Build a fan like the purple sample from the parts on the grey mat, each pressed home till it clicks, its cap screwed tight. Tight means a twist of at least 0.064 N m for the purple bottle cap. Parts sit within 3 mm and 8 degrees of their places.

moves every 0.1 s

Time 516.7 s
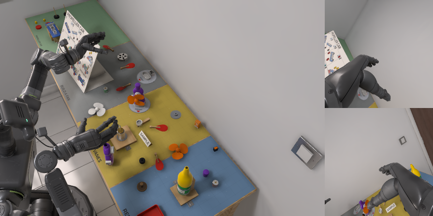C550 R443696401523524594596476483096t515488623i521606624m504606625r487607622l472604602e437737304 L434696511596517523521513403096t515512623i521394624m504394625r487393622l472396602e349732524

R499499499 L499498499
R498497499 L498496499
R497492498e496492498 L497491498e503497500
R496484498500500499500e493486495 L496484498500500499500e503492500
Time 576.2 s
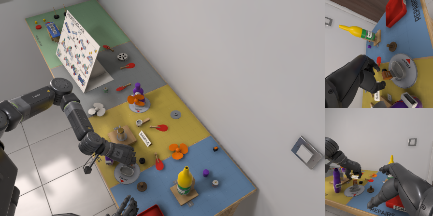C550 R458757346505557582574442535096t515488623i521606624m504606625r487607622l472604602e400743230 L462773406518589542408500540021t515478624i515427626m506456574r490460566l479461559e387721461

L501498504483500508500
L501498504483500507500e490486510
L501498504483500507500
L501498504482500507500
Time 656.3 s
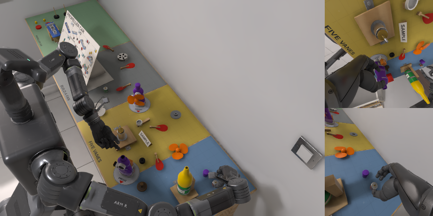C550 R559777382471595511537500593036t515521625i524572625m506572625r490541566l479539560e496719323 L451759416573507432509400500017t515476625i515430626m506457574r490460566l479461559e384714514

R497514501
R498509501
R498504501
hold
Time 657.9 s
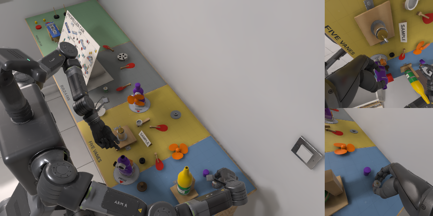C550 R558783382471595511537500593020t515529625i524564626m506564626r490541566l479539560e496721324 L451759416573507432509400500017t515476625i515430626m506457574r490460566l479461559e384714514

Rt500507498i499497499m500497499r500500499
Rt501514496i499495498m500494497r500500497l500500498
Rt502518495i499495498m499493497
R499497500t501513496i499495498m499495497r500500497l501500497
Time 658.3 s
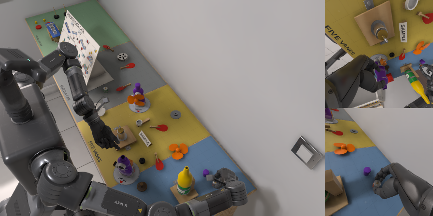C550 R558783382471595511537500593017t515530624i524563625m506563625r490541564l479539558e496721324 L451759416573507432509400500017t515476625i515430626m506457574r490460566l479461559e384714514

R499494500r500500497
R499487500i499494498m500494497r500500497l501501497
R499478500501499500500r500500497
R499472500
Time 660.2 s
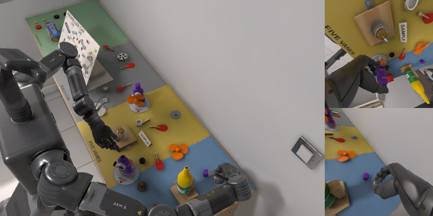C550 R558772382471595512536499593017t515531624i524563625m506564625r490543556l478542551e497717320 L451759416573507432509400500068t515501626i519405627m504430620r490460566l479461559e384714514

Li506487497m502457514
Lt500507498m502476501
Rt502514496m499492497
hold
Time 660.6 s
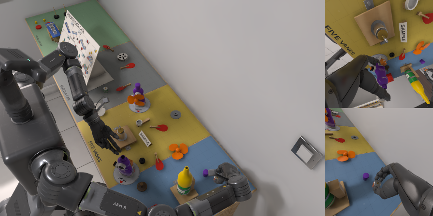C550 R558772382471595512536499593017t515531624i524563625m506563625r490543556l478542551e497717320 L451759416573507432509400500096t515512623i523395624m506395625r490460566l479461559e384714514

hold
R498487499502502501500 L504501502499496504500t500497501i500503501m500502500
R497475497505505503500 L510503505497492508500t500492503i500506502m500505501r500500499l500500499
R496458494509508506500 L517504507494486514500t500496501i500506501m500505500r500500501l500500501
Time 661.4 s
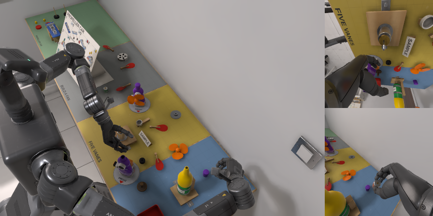C550 R553745378464586536553487584017t515531624i524563625m506563625r490543556l478542551e493712306 L462762420586527457538410520071t515497625i523411626m506410625r490460567l479461560e394713511

R477444484513510509500i498491497 L516496506492478521500t500489500i500510500m500512500
R471448484513510508500 L514493506491479521500t500489500i500512500m500512500
R465453484513510508500i499492498m500492497 L512491505491479522500t500490500i500511500m500511500
R458459484513510508500 L511487505491479522500t500491500i500505500m500505500
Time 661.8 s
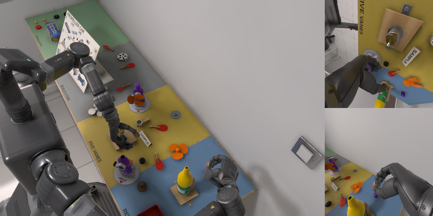C550 R544728373462576552564480575017t515531624i523563625m506563625r490543556l478542551e483706289 L467761423585545475552424539047t515485625i523423626m506423626r490460567l479461560e401711508

R452465485513509508500 L509484504492479522500t500498500i500504500m500504500
R446474488513509508500 L507481503492479522500t500497500
R441482491513509508500 L504477502492480523500t500497499i500504499m500503499r500500499l500500499
R439493494512509508500 L501472499492480523500t501490498i500506499m500505498r500500497l500500498
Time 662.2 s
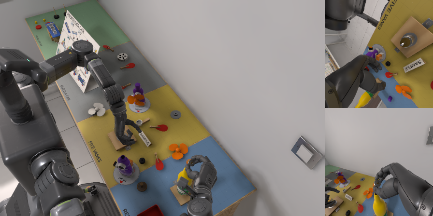C550 R522717369463560571575475561017t515531624i524563625m506563625r490543556l478542551e466689272 L470754425571570492558449564036t515479624i523429625m506428625r490460566l479461559e408706506

R440502496512510508500 L498469495493481524500t500499500i500499500m500499500r499500500l501500500
R441512498512510508500 L495468486494482524500m500498501l500500501
R443519501513510507500 L492471479494482525500r500500501l500500501
R444527504513509507500 L489477468494483526500
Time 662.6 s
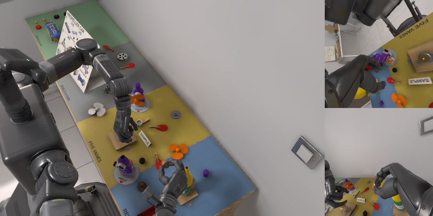C550 R500721369468545584585474546017t515531624i524563625m506563625r490543556l478542551e449677266 L467744419545589500552473581036t515479624i523427625m506427625r490460566l478461560e416699501

R447532507513509508500e481516491 L487486462495483526500
R451538509514510508500e496517496 L487496457495485526500
R456542510514511508500 L488505457496486526500
R460546512515512508500 L491510462497489522500
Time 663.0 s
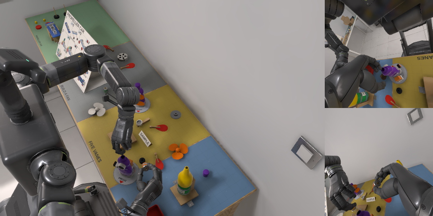C550 R482734373477524594593476529017t515531624i524563625m506563625r490543556l478542551e446684263 L460743403512599501541494591037t515479624i523427625m506427625r490460566l479461560e427699490

R463549513515512509500 L494510471498492517500
R463551513517515511500e576550542 L497506483499495510500
R462551511518516511500e568574553
R458548510521519512500e545596557 L499500500
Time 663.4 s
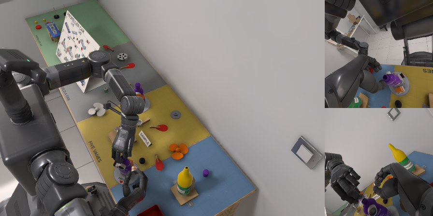C550 R469752377493500600599485507017t515531624i524563625m506563625r490543556l478542551e469701276 L459745396500600501536499593037t515479624i523427625m506427625r490460566l479461560e431702484

R455546508522520513500e516606556
R462534505519516510500e492586542
R470526503515512507500e480562526
R482515501509507504500e482535513
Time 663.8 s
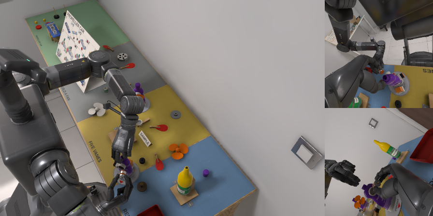C550 R457764379515477596599498484017t515531624i524563625m506563625r490543556l478542551e471735293 L459745397500600500536500593037t515479624i523427625m506427625r490460566l479461560e431703484

R493506501
hold
hold
R500499501
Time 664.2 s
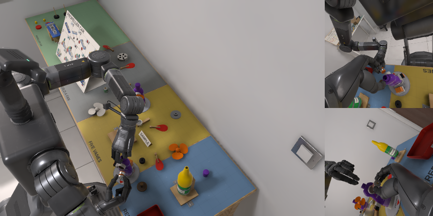C550 R456765379516476596599500483017t515531624i524563625m506563625r490543556l478542551e469738294 L459745396500600501536499593037t515479624i523427625m506427625r490460566l479461560e432702484

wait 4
R500500501 L500499502
hold
hold
R500499501 L499500501
hold
hold
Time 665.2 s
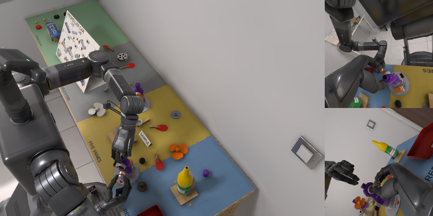C550 R456765379516476596599500483017t515531624i524563625m506563625r490543556l478542551e469738294 L459745397500600501536499593037t515479624i523427625m506427625r490460566l479461560e431703484

L499506501e500501500
L499513501e499505500
L499522502499499501500e497510501
L500525502
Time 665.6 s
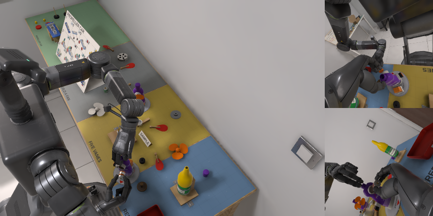C550 R456765379516476596599499483017t515531624i524563625m506563625r490543556l478542551e469738294 L458751397499600500536500593037t515479624i523427625m506427625r490460566l479461560e431704484

L500522502
L499515501
hold
Rt500516496i498491497
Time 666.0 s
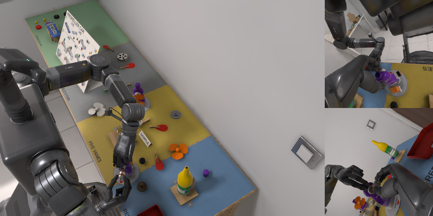C550 R456765379516476596599500483017t515531624i524563625m506563625r490543556l478542551e469738294 L458756397499600500535501594037t515479624i523427625m506427625r490460566l479461560e430708484

hold
Lt500494500i500505500m500505500
hold
Li500505500m500505500
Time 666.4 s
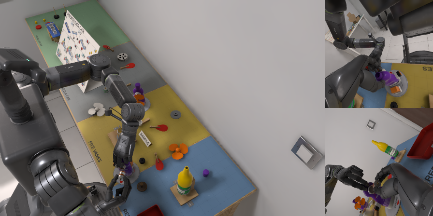C550 R456765379516476596599500483017t514531625i523562625m506563625r490543556l478542551e469738294 L458756397499600500535501594028t515474625i523431625m506432626r490460566l479461560e430708484

Lt500495500i500505500m500505500
Lt500501500i500505500m500505500
Li500505500m500501500
Rt502517495i499492497 L500500501t501487496i500505498m500506497r500500499l500500499
Lt502473491i499509496m500510495r500500497l501500497
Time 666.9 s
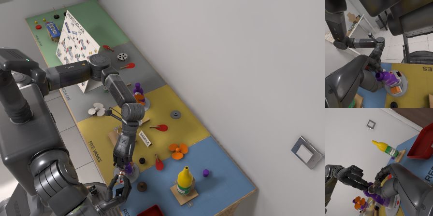C550 R456765379516476596599500483017t514531625i523562625m506563625r490543556l478542551e469738294 L458756397499600500535501594024t515474624i524436626m506435625r490460566l478461560e430708484

Lt503472490i499509496m500511495
Lt502476492r500500497l501499497
L499499500500496500500r500500497l501500497
L499499500500489500500r500500497l500500498
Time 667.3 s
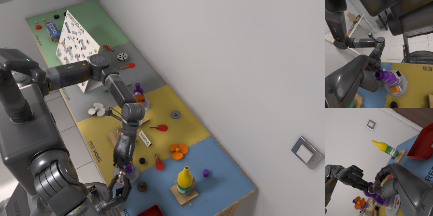C550 R456765379516476596599500483017t514531625i523562625m506563625r490543556l478542551e469738294 L459756397499600500534501594021t516471624i524436625m507435625r490460562l479460556e430708484

L499499501500483500500r500500497l500500498
L500499502500480500500
L500502501500484500500r500499497l500499498
L500508501500491499500
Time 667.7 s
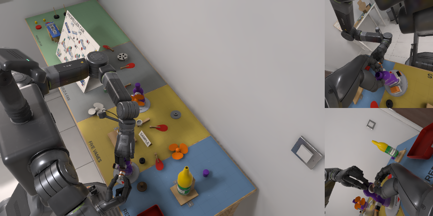C550 R456765379516476596599499483017t514531625i523562625m506563625r490543556l478542551e469738294 L459757397499600500512501599021t515471624i524436625m507435625r491460559l479460553e427707488

L500511501
Lt503473491i498511497m499513495r499499499l500499499
Lt503470489i497513496m499514495
Lt504467487i497514496m499515494r500499499l500499499
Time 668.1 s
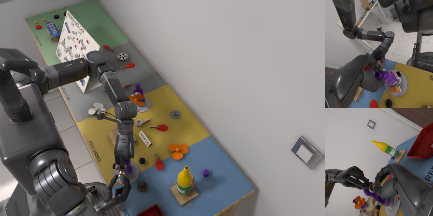C550 R456765379516476596599499483017t514531625i523562625m506563625r490543556l478542551e469738294 L458757397501600499509501600021t515472624i524436624m507435624r490459557l478459552e427708489

Rt503517495i499492498 Lr500499499
hold
Lr500499499
hold
hold
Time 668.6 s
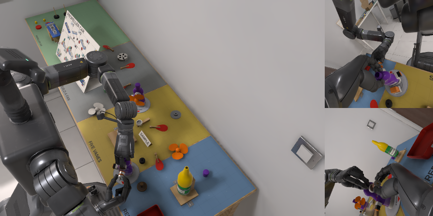C550 R456765379516476596599499483017t515531625i523563625m506563625r490543556l478542551e469738294 L458757397500600499509501600021t515472624i523436625m507435624r490457556l478458551e427708489

R500500508506500499500e495510504
R500500514511499499500e492517508
R500500513510499499500e492515508
hold
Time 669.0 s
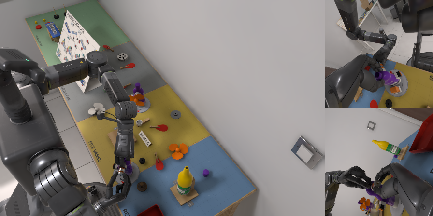C550 R456764382515466593599500484017t515531625i523563625m506563625r490543556l478542551e467743296 L458757397500600499509501600021t515472624i523436625m507435624r490457556l478458551e427708489

L500510501
R500500501
hold
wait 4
R502500500
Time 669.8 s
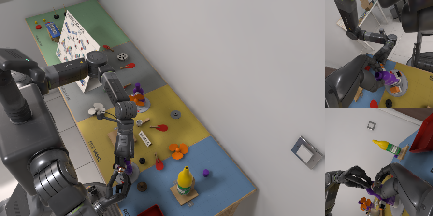C550 R456764382515466593599500484017t515531625i523563625m506563625r490543556l478542551e466743296 L458757397501600499509501600021t515472624i523436625m507435624r490457556l478458551e427708489

hold
hold
hold
R501499502
hold
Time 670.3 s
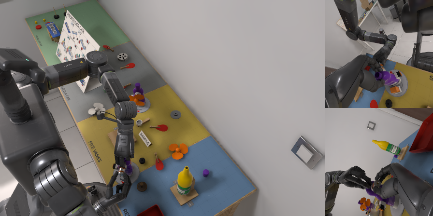C550 R456764382515466593599500484017t515531625i523563625m506563625r490543556l478542551e466743296 L458757397501600499509501600021t515472624i523436625m507435624r490457556l478458551e427708489

R502499504499500500500
R502499506
R502499507
R501500506
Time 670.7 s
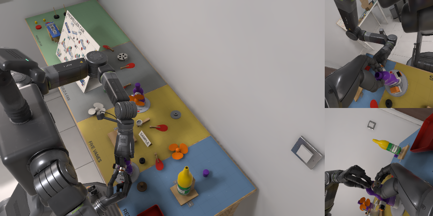C550 R456765384515466593599500484017t515531625i523562625m506563625r490543556l478542551e467743297 L458757397501600499509501600021t515472624i523436625m507435624r490457556l478458551e427708489

hold
hold
hold
hold
hold
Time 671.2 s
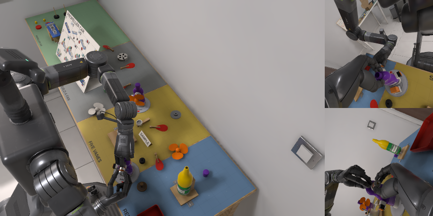C550 R456765384515466593599500484017t515531625i523562625m506563625r490543556l478542551e466743297 L458757397501600499509500600021t514472624i523436625m507435624r490457556l478458551e427707489

R501498500
R500499495
R500500493
Rm500493497
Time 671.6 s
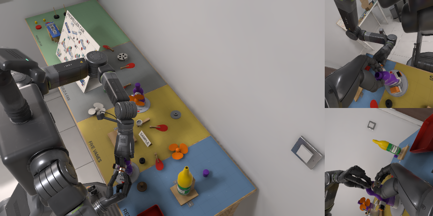C550 R456764382515467593599499484017t515531625i523563625m506563625r490543556l478542551e466743296 L458757397501600499509501600021t514472624i523436625m507435624r490457556l478458551e427708489

hold
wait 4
R501499501500499500500
R502499502500497500500
R502499504500496500500
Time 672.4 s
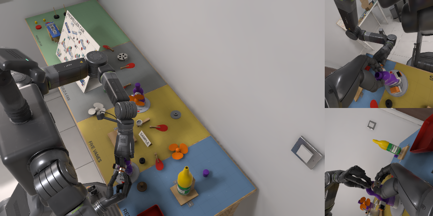C550 R456764383513466593599499485017t515531625i523563625m506563625r490543556l478542551e467742296 L458757397501600499509501600021t514472624i523436625m507435624r490457556l478458551e427708489

R502499506
R502499506
R502499506
R502498506
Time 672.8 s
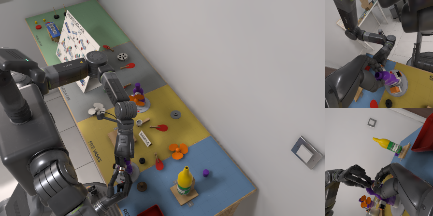C550 R456765384511467594599500488017t515531625i523562625m506563625r490543556l478542551e467742296 L458757397501600499509501600021t514472624i523436625m507436624r490457556l478458551e427708489

hold
hold
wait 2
R501498501
R500498497
